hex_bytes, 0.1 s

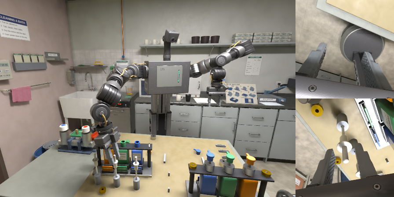R -144 400 536, 24 97 -9, 33 0 94, 34. L 461 291 964, 0 100 0, -100 0 -2, 60. Base. Camera 553, 0 25 97, 100 0 0

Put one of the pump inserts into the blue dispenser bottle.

7FF7FB804800800800FFE800800800800800800741800800800
